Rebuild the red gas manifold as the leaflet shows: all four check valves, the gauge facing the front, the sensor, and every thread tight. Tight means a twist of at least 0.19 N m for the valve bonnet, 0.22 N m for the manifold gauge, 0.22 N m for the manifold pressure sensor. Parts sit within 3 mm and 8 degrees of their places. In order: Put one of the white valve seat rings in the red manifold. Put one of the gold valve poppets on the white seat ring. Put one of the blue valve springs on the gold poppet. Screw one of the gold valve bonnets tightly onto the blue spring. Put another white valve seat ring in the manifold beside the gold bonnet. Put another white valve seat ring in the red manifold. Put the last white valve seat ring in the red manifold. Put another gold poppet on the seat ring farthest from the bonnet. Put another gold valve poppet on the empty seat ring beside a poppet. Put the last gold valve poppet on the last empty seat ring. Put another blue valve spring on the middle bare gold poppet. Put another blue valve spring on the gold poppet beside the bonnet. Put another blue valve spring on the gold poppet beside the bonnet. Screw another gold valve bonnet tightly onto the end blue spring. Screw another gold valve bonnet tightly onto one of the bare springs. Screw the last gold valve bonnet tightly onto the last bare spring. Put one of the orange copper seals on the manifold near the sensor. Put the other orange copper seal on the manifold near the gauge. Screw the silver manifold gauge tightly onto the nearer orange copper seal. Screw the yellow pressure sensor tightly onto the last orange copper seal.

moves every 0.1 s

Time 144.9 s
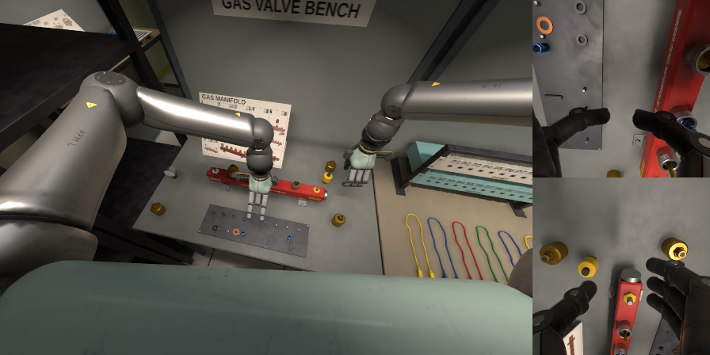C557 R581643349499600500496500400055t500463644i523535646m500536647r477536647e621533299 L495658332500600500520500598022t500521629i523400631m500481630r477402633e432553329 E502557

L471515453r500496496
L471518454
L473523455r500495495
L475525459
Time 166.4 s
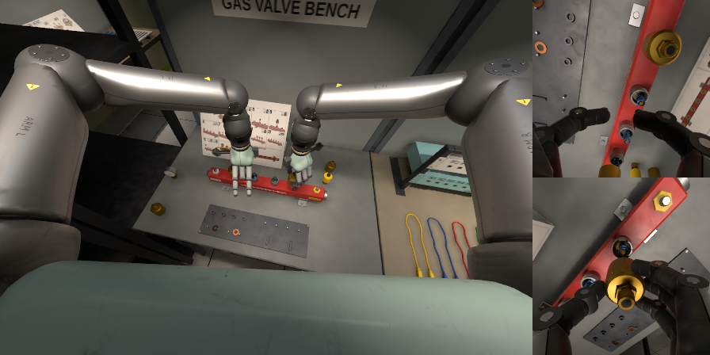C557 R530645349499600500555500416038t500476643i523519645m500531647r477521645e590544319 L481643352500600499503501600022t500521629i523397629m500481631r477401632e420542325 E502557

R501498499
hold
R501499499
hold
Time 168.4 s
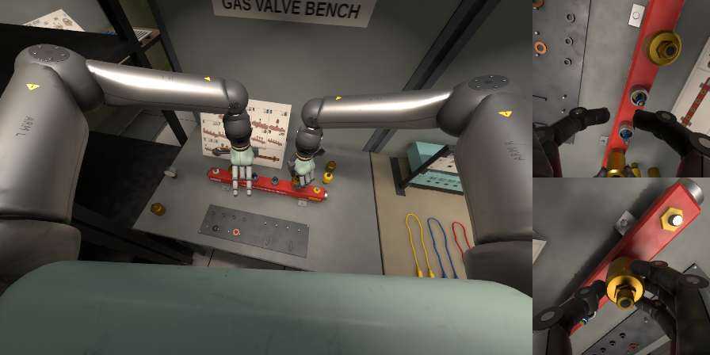C557 R535655352499600500554500416038t500475644i523518644m500531647r477521645e591550319 L481644351500600499503501600022t500521629i523397629m500481631r477401632e420542325 E502557

R500500498500522500500
R501499498500541500500
R501498498499550500500
R500497499499548500500e499509501
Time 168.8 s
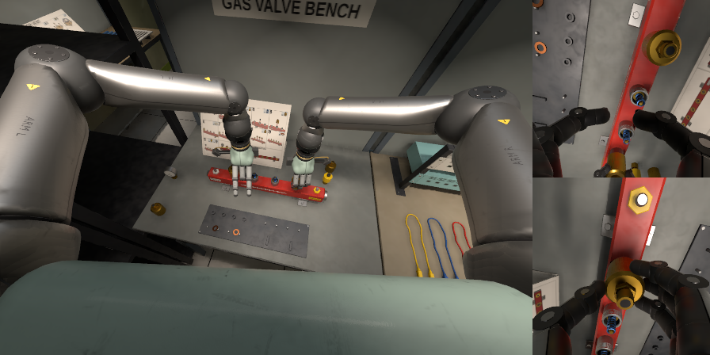C557 R535655352499600500497500400038t500475644i523518644m500531647r477521645e593554318 L481644351500600499503501600022t500521629i523397629m500481631r477401632e420542325 E502557

R500496499499530499500
R499494499500511500500
hold
hold
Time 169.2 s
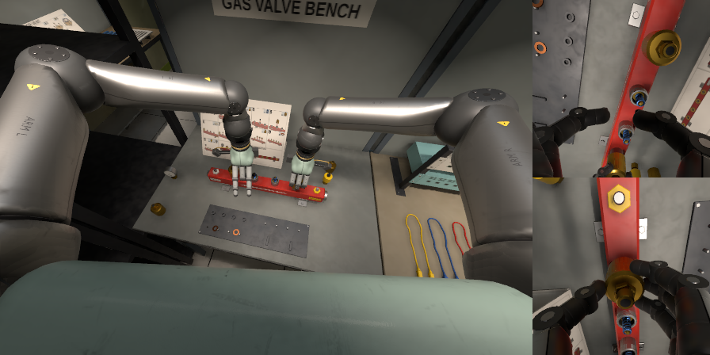C557 R535655352499600500479500402038t500475644i523518644m500531647r477521645e593555318 L481644351500600499503501600022t500521629i523397629m500481631r477401632e420542325 E502557

R498500494t500520493i500494498m500480494r500491497
R497505489t500507498i500498499m500493498r500497499
R497505486t500500499i500501500m500501500r500501500
R498504483t500502500m500503501
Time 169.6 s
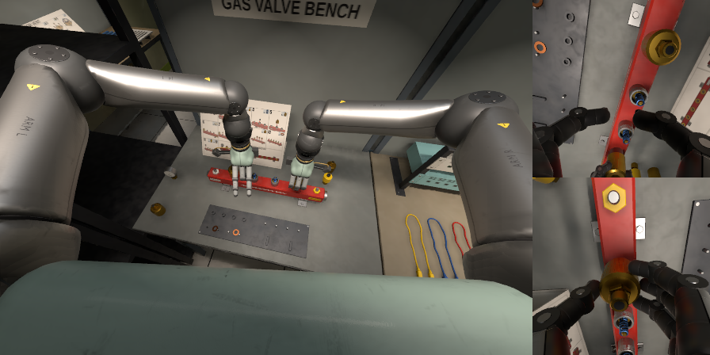C557 R535656350499600501478501402043t500468645i523517644m500528646r477520645e594555317 L481644351500600499503501600022t500521629i523397629m500481631r477401632e420542325 E502557

R506502478t500504499i500503501m500505501r500504501
R513502472t500507499i500503500
R512503466t500510498i500504500m500504500r500504500
R502502463t500510498i500510501m500507500r500509501
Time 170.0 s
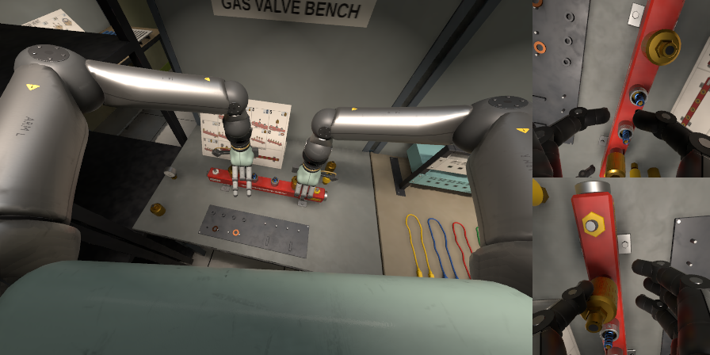C557 R539657340499600501478500402054t500462645i523521644m500533647r477524645e600556314 L481644351500600499503501600022t500521629i523397629m500481631r477401632e419542325 E502557

R487501469t500506499i500514502m500509500r500513501
R479500479t500497499i500516502m500510500r500514501
R476500492t500489500i500515501m500511499r500514500
R476500502t500486501i500514501m500511500r500513501
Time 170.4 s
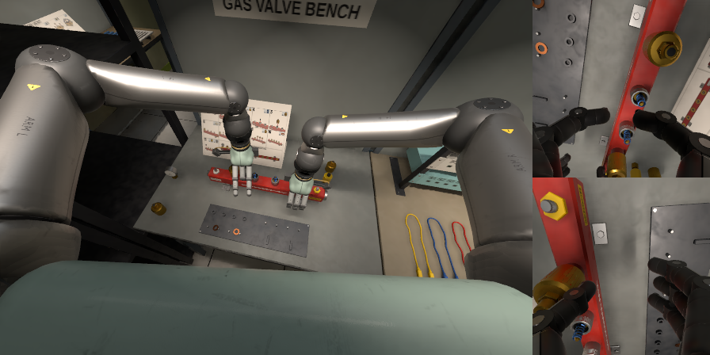C557 R531657334499600500479500402067t500461644i523539646m500545647r477540646e598558316 L481644352500600499503501600022t500521629i523397629m500481631r477401632e420542326 E502557

R481500512m500507500r500509500
R488499520t500489500m500503500e481496508
R500499525t500488500m500499500
R512500525t500487500m500498500
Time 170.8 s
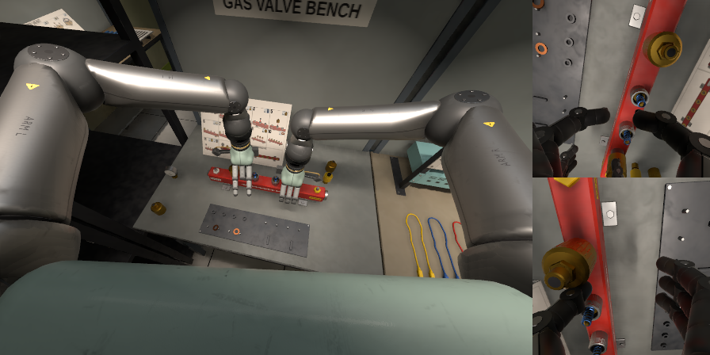C557 R526656342499600500480499402076t500456645i523546647m500550647r477547646e591556320 L481643352501600499503501600022t500521629i523397629m500481631r477401632e421542326 E502557

R522500518t500487499m500497500
R530500508t500490499
R529499495
R524499485t500499500
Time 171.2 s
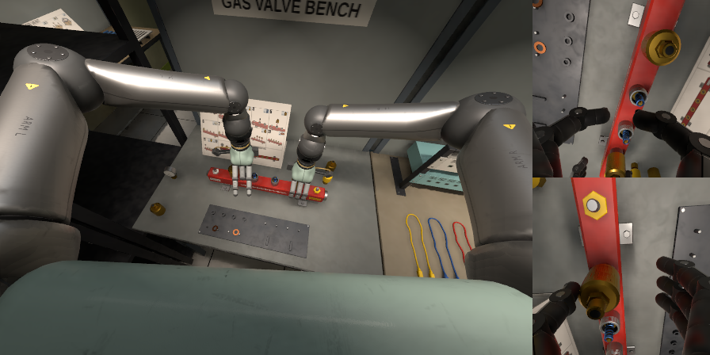C557 R536656344499600500479499402085t500444644i523546647m500547647r477547646e596555316 L481643351500600499503501600022t500521629i523397629m500481631r477401632e419542325 E502557

R513499478t500504500
R502499475t500506501
R490499477t500507501
R480499482t500509501
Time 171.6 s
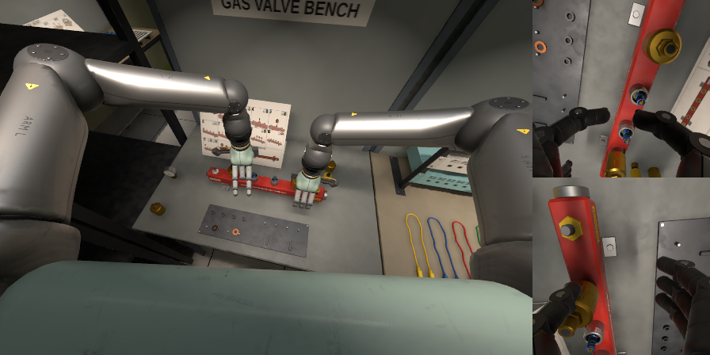C557 R537657335500600500478500403083t500447645i523546647m500547647r477547646e601556314 L481643352500600499503501600022t500521629i523397629m500481631r477401632e419542326 E502557

R471498491t500509500
R467498502t500506500
R473499515
R483500523t500496500
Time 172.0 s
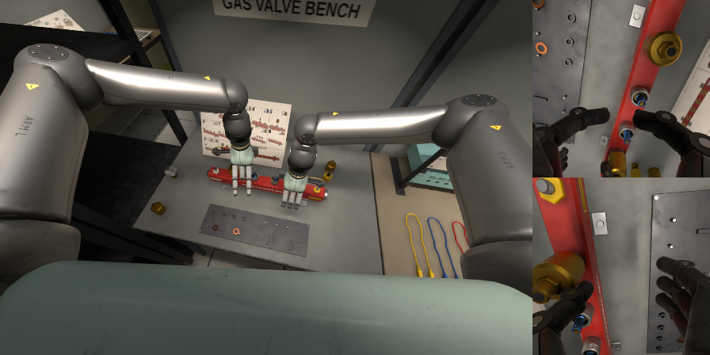C557 R527656337499600500479499402070t500460645i523546647m500547647r477547646e594557319 L481643352500600499503501600022t500521629i523397629m500481631r477401632e420542326 E502557

R498500526t500493500
R511500524t500490500e498496501
R522500517t500489500e507494498
R528500507t500491500
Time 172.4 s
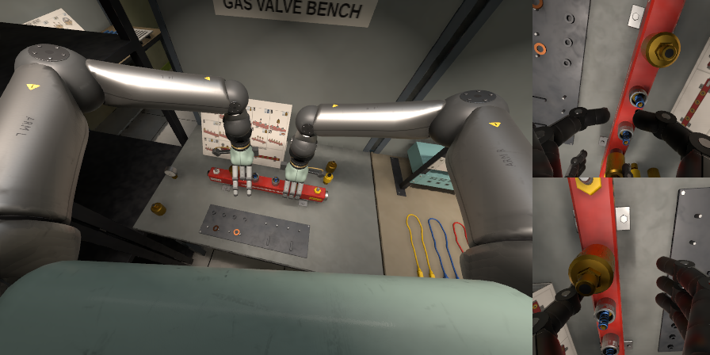C557 R531656346499600500480500402080t500449645i523546647m500547647r477547646e592556318 L481643351500600499503501600022t500521629i523397629m500481631r477401632e420542325 E502557

R529500495t500495500
R523499485
R513499478t500502500
R502499475t500504500
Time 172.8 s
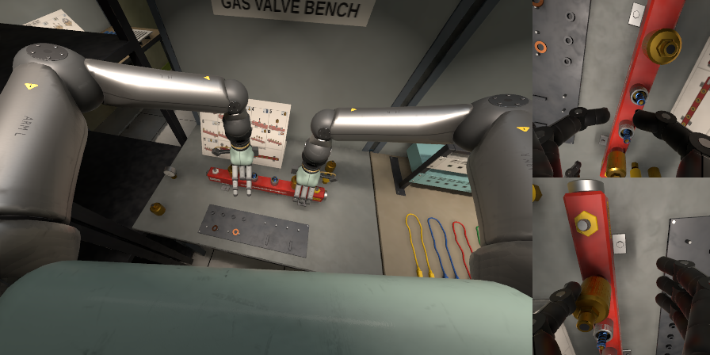C557 R539656339499600500479500402085t500445644i523546647m500547647r477547646e600555315 L481643352500600499503501600022t500521629i523397629m500481631r477401632e419542326 E502557

R490499477t500505500
R480499482t500507501
R471498491t500508501
R467498503t500506500
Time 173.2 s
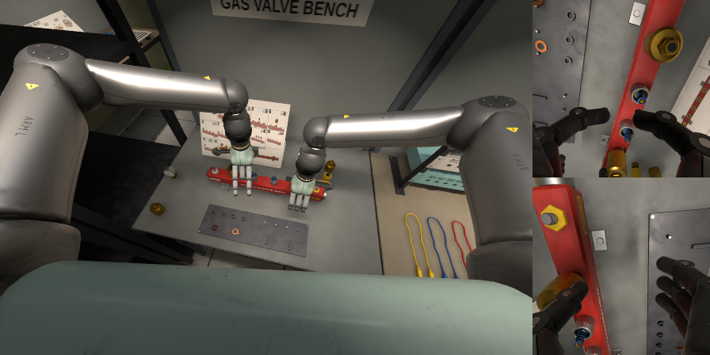C557 R531656333499600500478499403074t500456645i523546647m500547647r477547646e597557317 L481643352500600500503500600022t500521629i523397629m500481631r477401632e419542326 E502557

R472499516
R483500524t500496500
R497500527t500492500
R510500525t500490500
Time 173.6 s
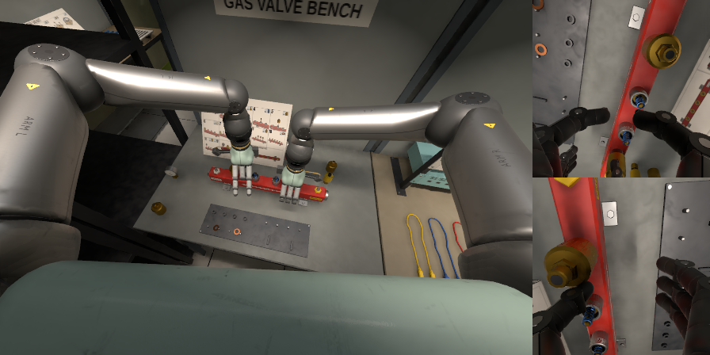C557 R527656342499600500480499402071t500459645i523546647m500547647r477547646e591557319 L481643352501600499503501600022t500521629i523397629m500481631r477401632e421542326 E502557

R522500517t500489500
R529500511t500489500
R524500511
R511499515e498496501
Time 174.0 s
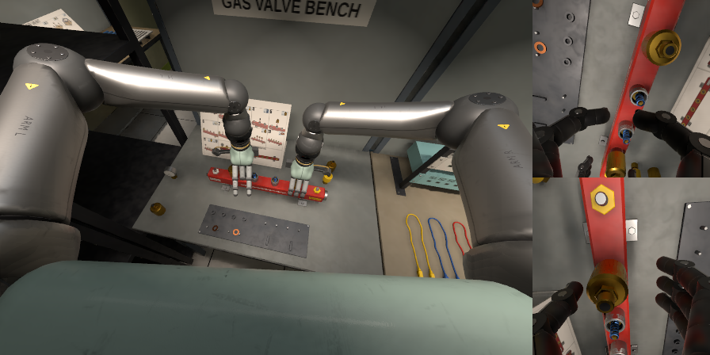C557 R535657348499600499479499402083t500447645i523546647m500547647r477547646e594556317 L481643351500600499503501600022t500521629i523397629m500481631r477401632e419542325 E502557

R502499513t500503500
R500499509t500504500
hold
R500499501
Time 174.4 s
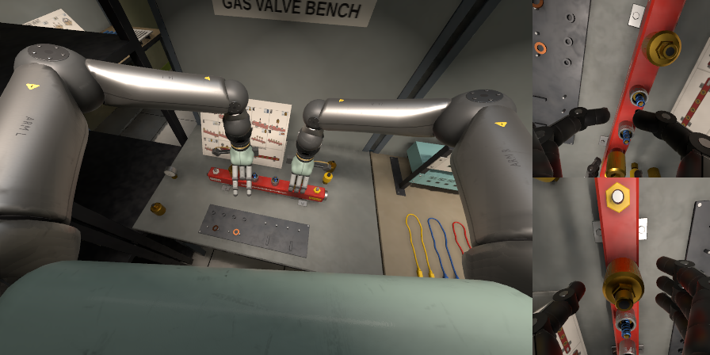C557 R536657352499600500479499402080t500450645i523546647m500547647r477547646e594555318 L481643352500600499503501600022t500521629i523397629m500481631r477401632e420542325 E502557

hold
hold
hold
hold
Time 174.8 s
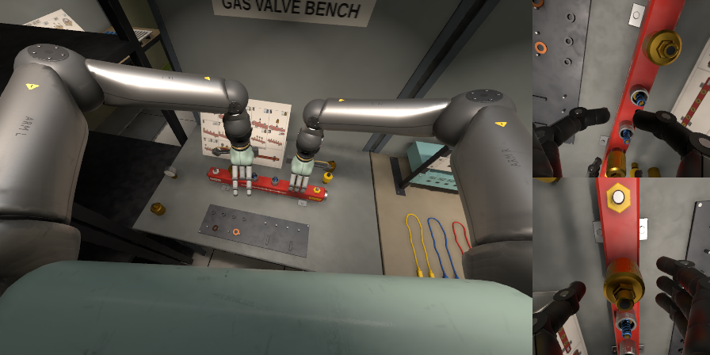C557 R535657352499600500479500402079t500451645i523546647m500547647r477547646e593555318 L481643352500600499503501600022t500521629i523397629m500481631r477401632e420542326 E502557

R499500496
R500500492
R506500481
R511499470
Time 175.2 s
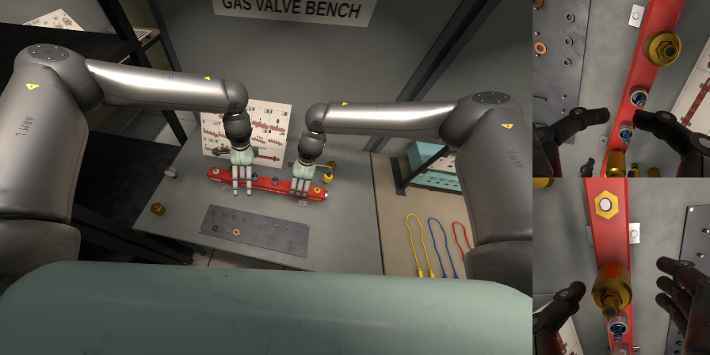C557 R537657346499600500479500402079t500451645i523546647m500547647r477547646e596555317 L481643351500600499503501600022t500521629i523397629m500481631r477401632e420542325 E502557

R510499469
R505499474
R496499475t500504500
R486499479t500506501
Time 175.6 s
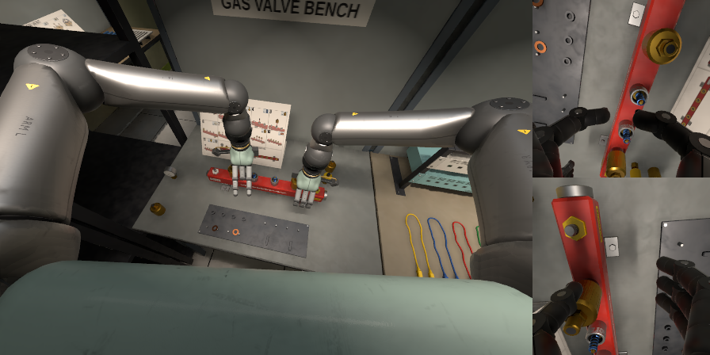C557 R538657336499600500478500402082t500448645i523546647m500547647r477547646e601556314 L481643352500600499503501600022t500521629i523397629m500481631r477401632e419542325 E502557

R477499486t500507501
R472498495
R471498505t500502500
R477499514t500498500
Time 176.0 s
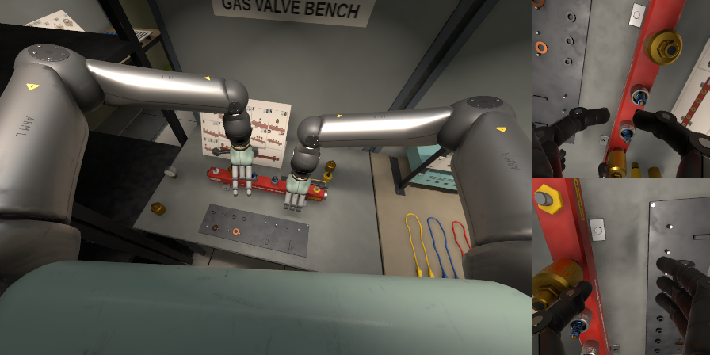C557 R529657335499600500478500402071t500459645i523546647m500547647r477547646e595558318 L481643352500600499503501600022t500521629i523397629m500481631r477401632e420542326 E502557

R486500520t500495500
R496500523t500492500e488496505
R507500523t500490500
R517500521t500488499
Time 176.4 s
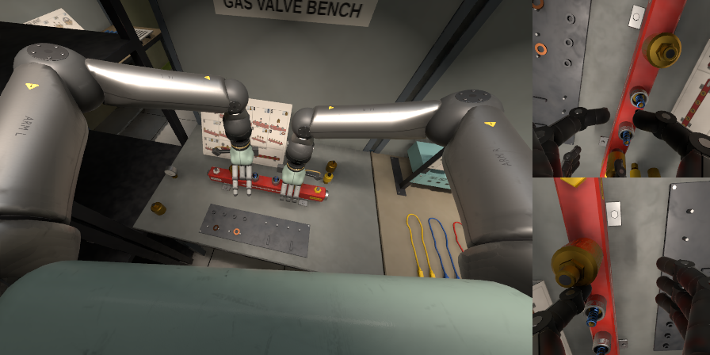C557 R528656344499600500480499402074t500455645i523546647m500547647r477547646e591556319 L481643352501600499503501600022t500521629i523397629m500481631r477401632e421542326 E502557

R524500513t500489499
R525500506
R517499508
R506498515t500501500
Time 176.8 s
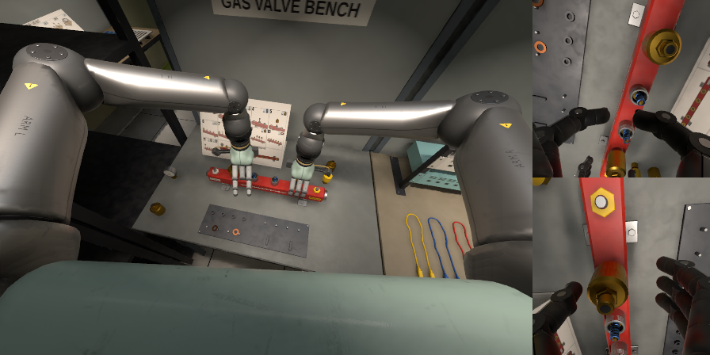C557 R535656349499600500479499402083t500447644i523546647m500547647r477547646e594555317 L481643352500600499503501600022t500521629i523397629m500481631r477401632e419542326 E502557

R500499514t500504501
R499500509
hold
R500499500t500502500
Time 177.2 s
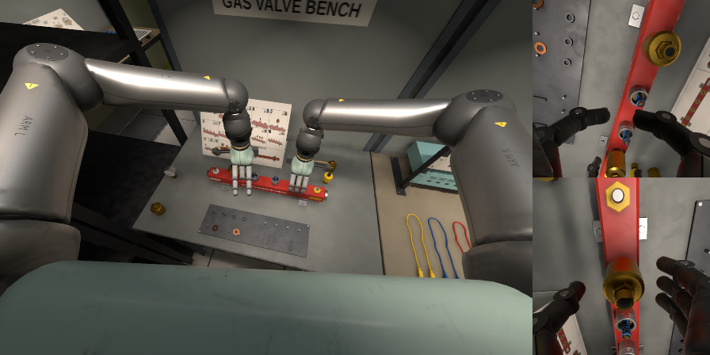C557 R535657352499600500479499402080t500450645i523546647m500547647r477547646e594555318 L481643351500600499503501600022t500521629i523397629m500481631r477401632e420542325 E502557

R501499499
hold
hold
hold
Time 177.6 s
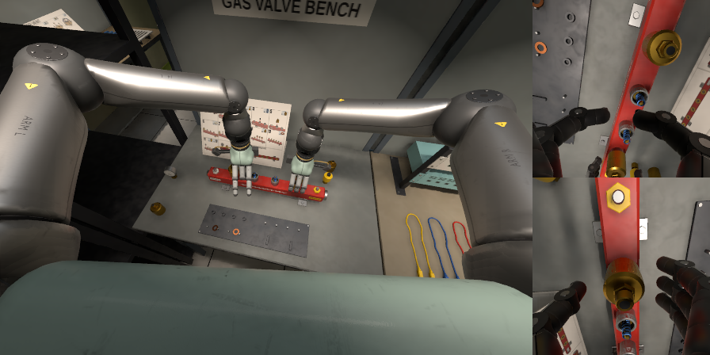C557 R535657352499600500479500402079t500451645i523546647m500547647r477547646e593555318 L481643352500600499503501600022t500521629i523397629m500481631r477401632e420542326 E502557

R499500499500476500500t500503500i500497500m500497500r500496500
R498500499501452500500t500506500i500494500m500493500r500493500e491488505
R498500498501443500500t500509500i500491500m500490500r500490500
R498499498501443500500t500510500i500489500m500489500r500489500
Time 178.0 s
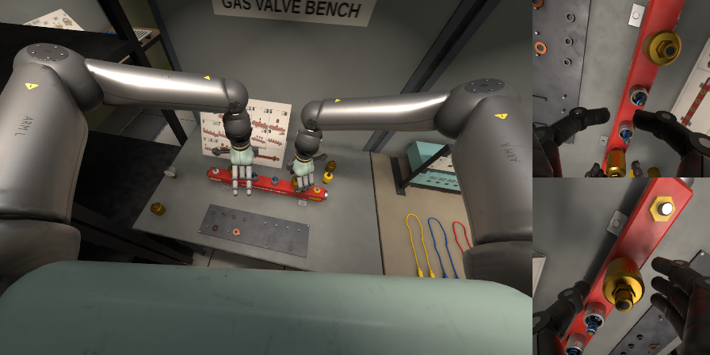C557 R535657352500600500546500411065t500457645i523540647m500540647r477539646e591551319 L481643352500600499503501600022t500521629i523397629m500481631r477401632e420542325 E502557

R499499498501443501500t500510500i500488500m500489500r500488500
R499499497500446501500t500511500i500488500m500488500r500488500
R500499498500467500500t500511500i500488500m500488500r500488500
R500499498501488500500t500512500i500494500m500493500r500490500
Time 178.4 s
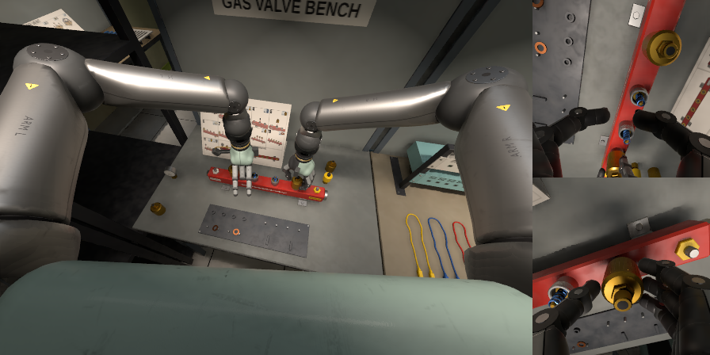C557 R535657352500600499589500455043t500469645i523526647m500529647r477525647e589547320 L481643352500600499503501600022t500521629i523397629m500481631r477401632e420542326 E502557

Rt500510500i500494500m500501500r500495500
R500499500500505500500t500501500i500499500m500497499r500500501
R500499500499525500500t500510497i500494498m500490498r500496499
R501499500500546500500t500521492i500489496m500483496r500490497e503510499 Le503501501
